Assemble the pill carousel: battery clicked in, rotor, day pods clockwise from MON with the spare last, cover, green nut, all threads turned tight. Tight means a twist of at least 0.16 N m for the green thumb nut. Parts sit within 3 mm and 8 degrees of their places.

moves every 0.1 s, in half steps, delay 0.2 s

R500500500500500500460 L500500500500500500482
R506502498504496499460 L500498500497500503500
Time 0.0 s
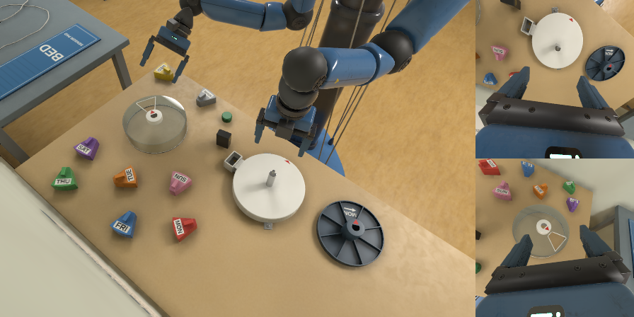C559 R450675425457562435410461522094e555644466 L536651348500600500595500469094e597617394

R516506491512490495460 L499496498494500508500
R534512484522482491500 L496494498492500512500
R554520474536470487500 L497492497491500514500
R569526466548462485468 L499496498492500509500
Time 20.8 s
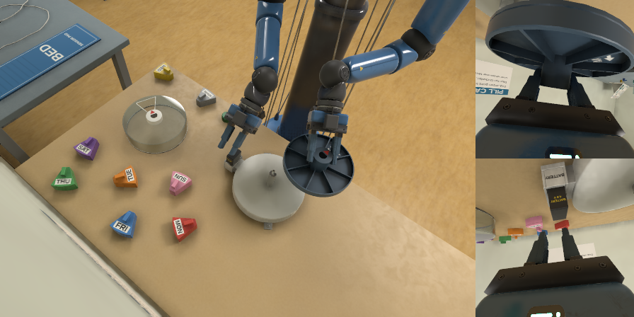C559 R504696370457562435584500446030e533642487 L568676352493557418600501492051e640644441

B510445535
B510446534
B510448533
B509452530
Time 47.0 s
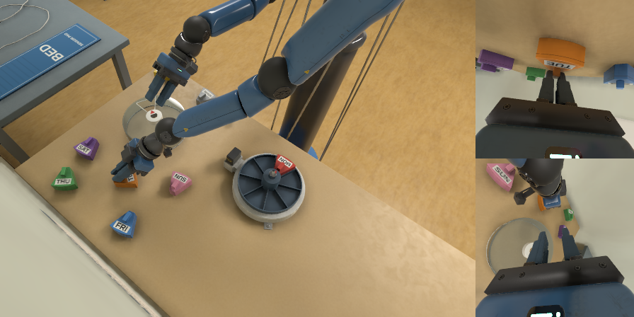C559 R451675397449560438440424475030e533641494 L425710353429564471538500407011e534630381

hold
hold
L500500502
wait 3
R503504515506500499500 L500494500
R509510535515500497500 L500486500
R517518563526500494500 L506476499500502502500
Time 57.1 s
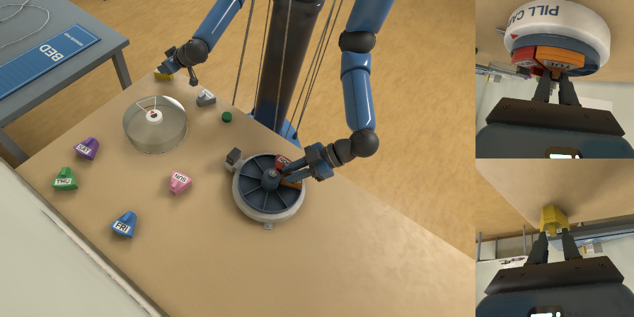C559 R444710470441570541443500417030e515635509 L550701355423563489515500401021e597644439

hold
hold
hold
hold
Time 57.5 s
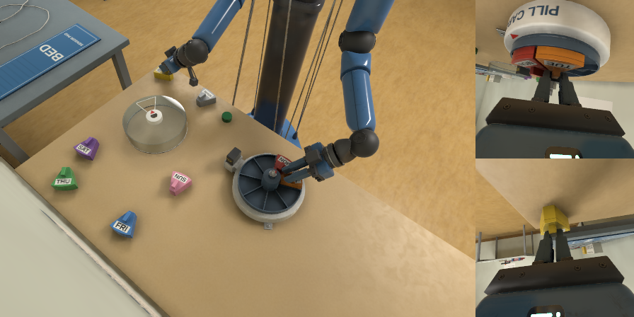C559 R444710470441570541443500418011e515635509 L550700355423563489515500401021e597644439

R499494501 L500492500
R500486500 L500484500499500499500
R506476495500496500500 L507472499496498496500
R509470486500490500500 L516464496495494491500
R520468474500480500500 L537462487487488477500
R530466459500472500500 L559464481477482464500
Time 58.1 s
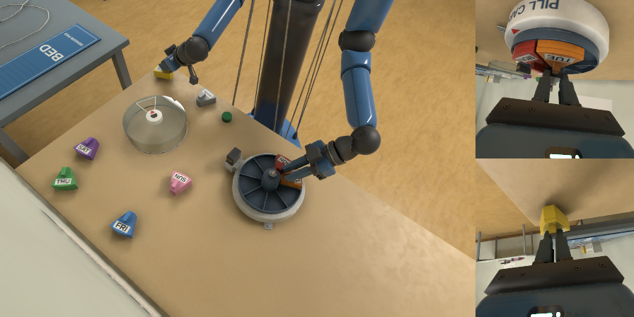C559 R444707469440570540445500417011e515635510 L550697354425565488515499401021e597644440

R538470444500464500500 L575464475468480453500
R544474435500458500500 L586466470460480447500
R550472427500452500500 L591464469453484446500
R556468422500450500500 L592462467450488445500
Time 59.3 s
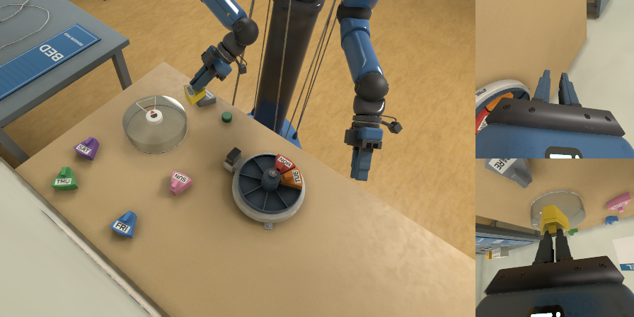C559 R480685421437569465549501413011e474635508 L592675340496561421499420439021e599640467

R585464406500434500500
R586464407499434499500
R586464407499434499500 L501500499
R586462407499434499500
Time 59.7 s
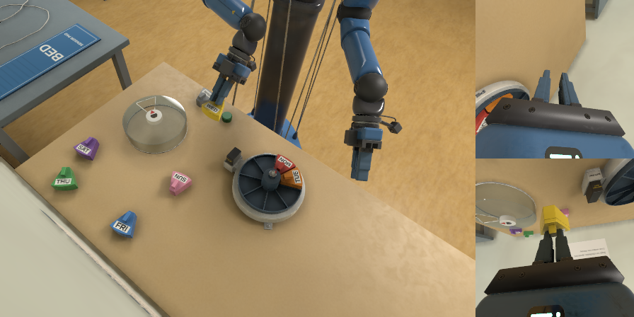C559 R498677399462570439585501448011e478638503 L592675340496560420499420440021e599640467

R586462407499434499500
R585464409500434500500 L500500500
R584464412500434500500
R584464414499434499500
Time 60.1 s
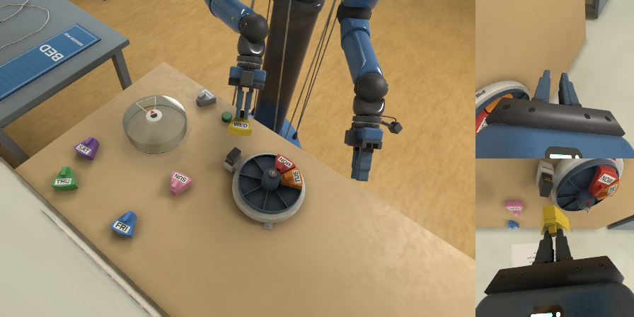C559 R518669379497569428600500495011e487642493 L593675340496560420499420440021e599640467

R584464414500434497500
R583462416501436499500
R576464423500438500500
R567468431500444500500
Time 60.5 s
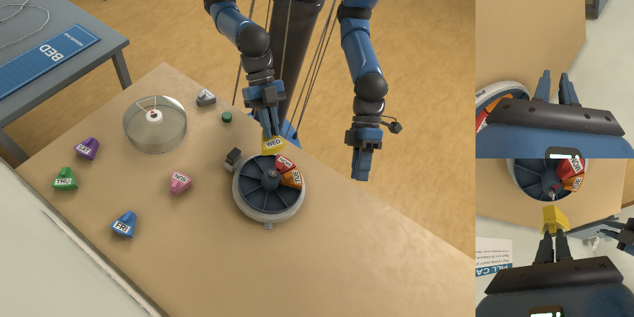C559 R537661360532569435590500544011e497644471 L593675340496560420499420440021e599640467

R549476450501458499500
R530484467501474499500
R513492485500488500500
R503496497
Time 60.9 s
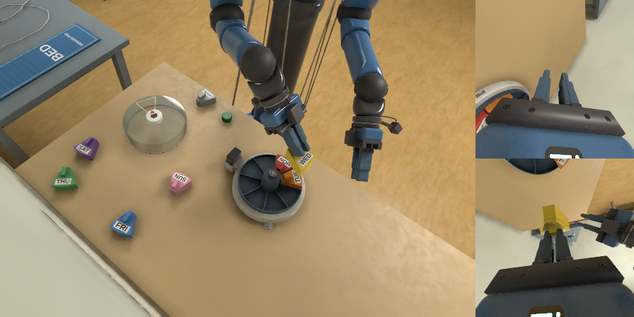C559 R552655345555570454564500577011e502639446 L593675340496561420499420439021e599640467

hold
hold
hold
hold
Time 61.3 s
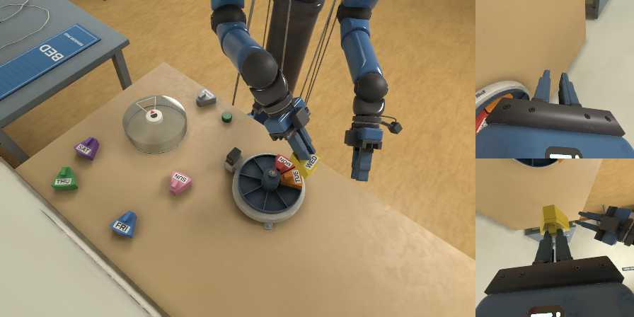C559 R554653343558570457560500580011e503638442 L592675340496560420499420440021e599640467

hold
R500500500 L501500499
R500500500
hold
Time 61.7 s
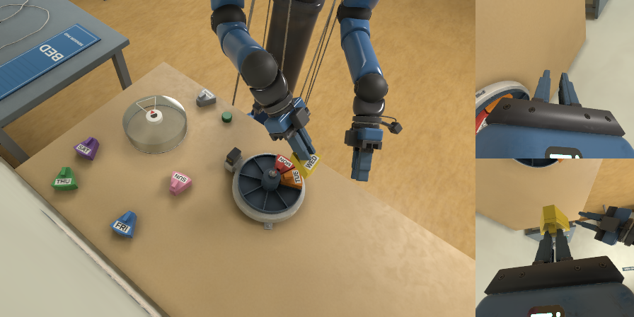C559 R554654343558570457560500580011e503638442 L593675340496560420499420440021e599640467

hold
R500502500 L500502500
R500512500e500512500 L500512500e499512501
R500526500e500528500 L500526500e499528501
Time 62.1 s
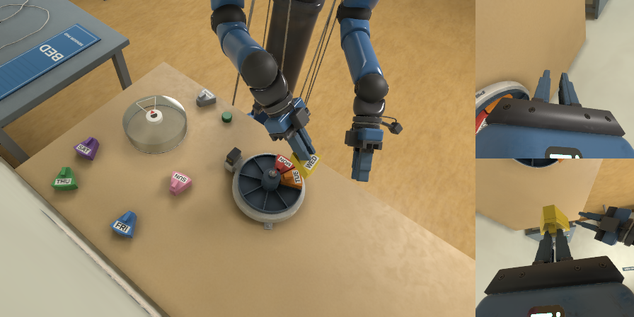C559 R554654343558570457560500580011e503638442 L593675340496560420499420440021e599640467

R500540500e500540500 L500540500e499538501
R500550500e499542501 L500548500e500540500
R500548500e500542503 L500548500e500540500
R500538500e500540500 L500540500e500540500
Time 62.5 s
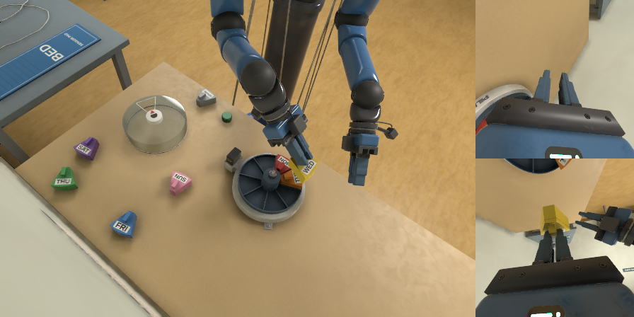C559 R554661343557570457560500580011e503643442 L593683340496561420499420439021e599645467

R500538500e500540500 L500538500e500540500
R500538500e500540500 L499538501e500540500
R500538500e500540500 L499538501e499540501
R500538500e500540500 L500538500e499540501
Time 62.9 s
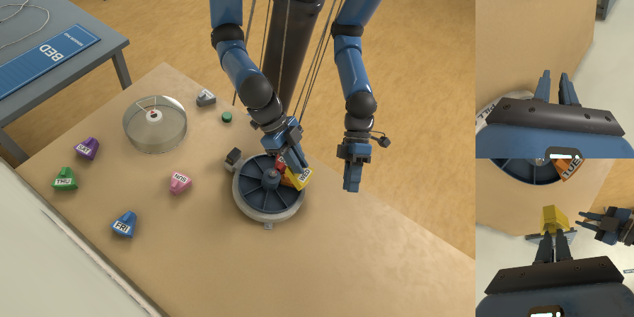C559 R554671343557570457560500580011e503652443 L593692340496560420499420440021e599655467

R500530500e500540497 L500532500e499540501
R500516500e500530497 L500516500e499530501
hold
hold
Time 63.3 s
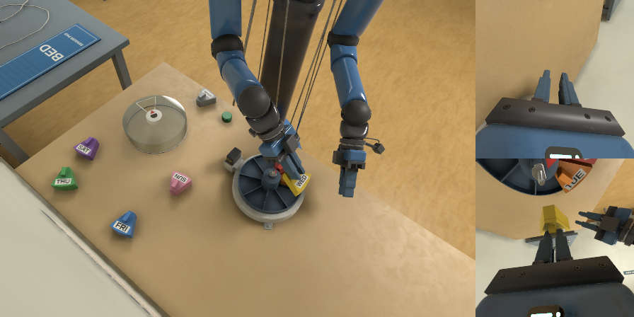C559 R554678343558570457560500580011e503661442 L593700340496560420499420440021e599664467

hold
hold
hold
R499514501
R497528503
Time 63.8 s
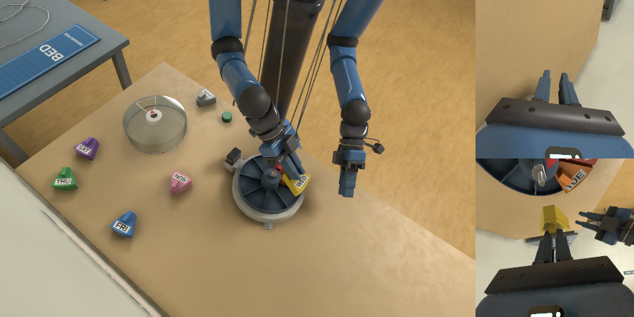C559 R554678343558570457560500580011e503663442 L593700340496560420499420440021e599665467

R497542503499498499500
R497552503
R497554503
R499550501
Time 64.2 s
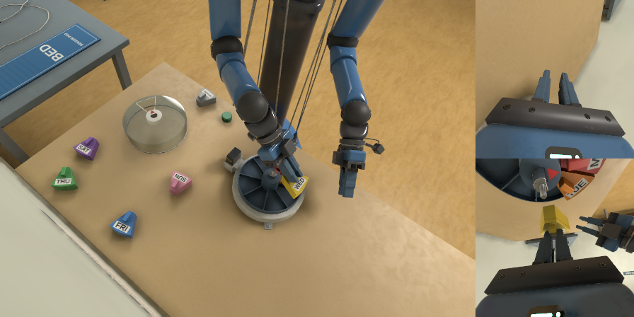C559 R553684343558569457559500580011e502663444 L593700340496560420499420440021e599665467

R500536500
R500520500
R499510501
hold
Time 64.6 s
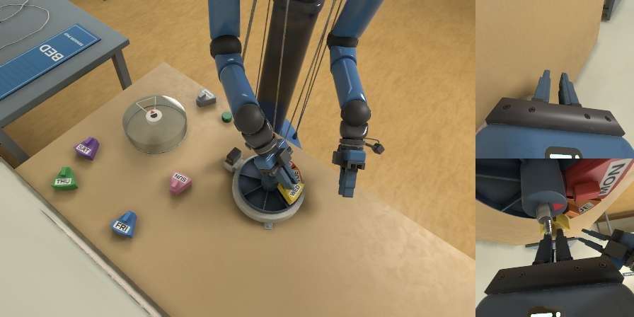C559 R553695343558569457559500581011e502664446 L593700340496560420499420440021e599665467

hold
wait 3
R501498501
hold
R501498501
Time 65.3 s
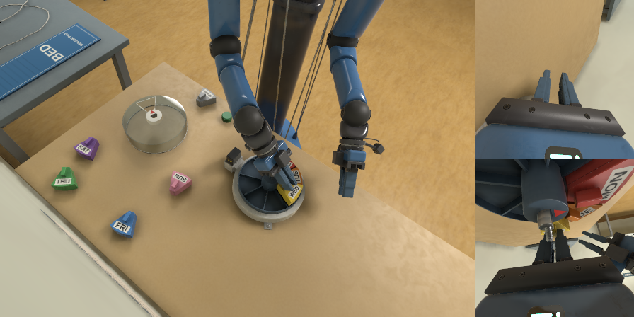C559 R553696344558569457559500580011e502664446 L593700340496560420499420440021e599665467

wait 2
R500500500
R499502499
R499504499
R499506499500502500500
R500508500
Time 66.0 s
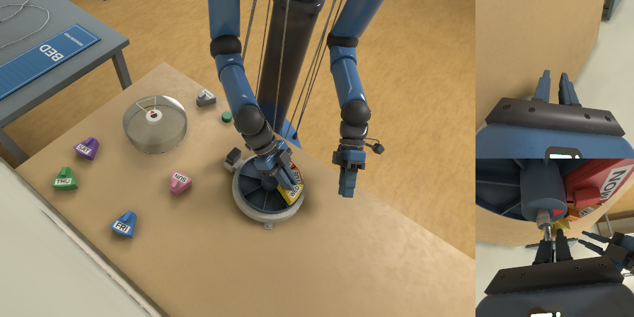C559 R553696344558569457559500581011e502664446 L593700340496560420499420440021e599665467

R501508501
R500508500
R500508500
R500508500
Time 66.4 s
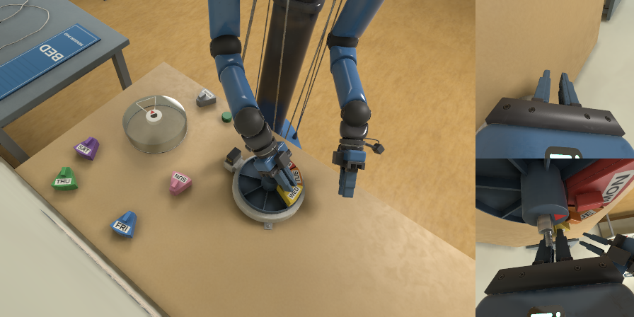C559 R553698343558569457560500580011e502664447 L593700340496560420499420440021e599665467

R500510500 L500500500
R500508500
R499504501
hold
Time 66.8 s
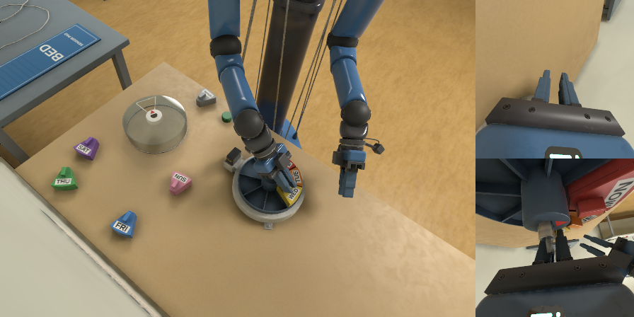C559 R553700343558569457560500580011e502664447 L593700340496560420499420440021e599665467

R500500500
hold
R500500500500500500510
hold
hold
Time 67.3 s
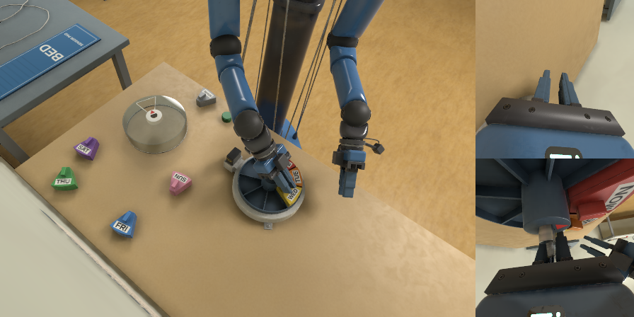C559 R553700343558569457560500580011e502664447 L593700340496560420499420440021e599665467

hold
R500498500
R500492500
R500484500
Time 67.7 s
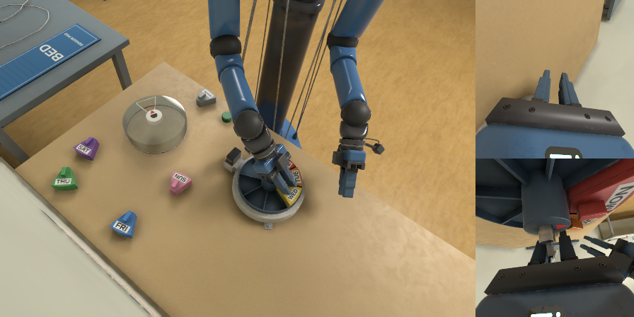C559 R553700343558569457560500580021e502665447 L593700340496560420499420440021e599665467

R493472501
R480458502500502500500
R457450504500506500500
R432450506500510500509
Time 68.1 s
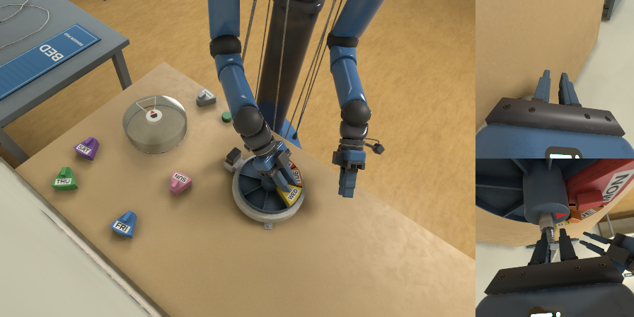C559 R552696343558569457560500580021e502664447 L593700340496560420499420440021e599665467

R406462507500514500500
R389476507500516500500
R379494508500516500500
R375506509501518501500
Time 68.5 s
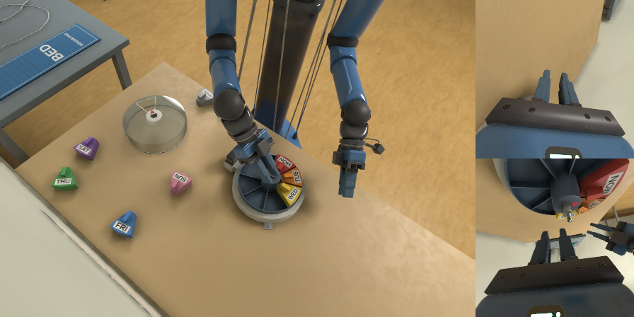C559 R534686345554569452567500574024e498666450 L593700340496560420499420440021e599665467

R374510510501518501500
R375510509500518500500
R375512509500518500500
R374512510500518500500
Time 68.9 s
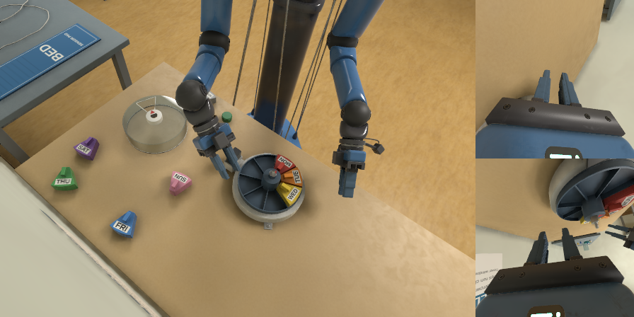C559 R507687347547569445576500565030e493667455 L593700340496560420499420440021e599665467

R374512510500518503500
R375512509500518503500
R375512509500518500500
R374510510500518500500
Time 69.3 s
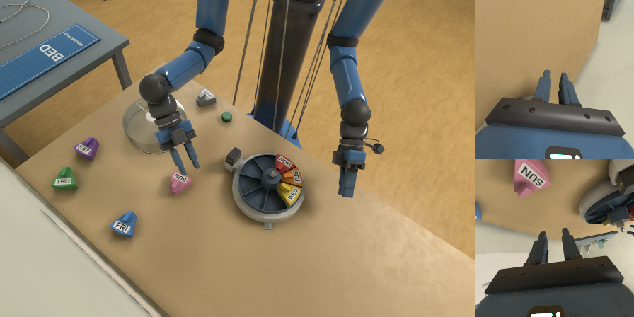C559 R478690349539569439584500554030e488667456 L593700340496560420499420440021e599665467

R372510509501520501500
R374512510501520501500
R375510509500518500500
R375510509500518500500
